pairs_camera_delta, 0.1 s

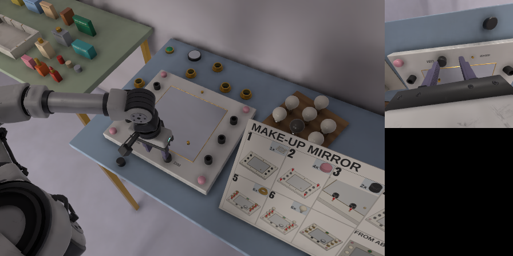R -106 69 805, 6 54 84, -90 -33 28, 48. Base. Camera 787, -6 -55 -83

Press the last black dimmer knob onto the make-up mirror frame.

position x=-49 y=+2 z=+6 rotation rx=-0.3 ry=-3.3 rz=-5.0
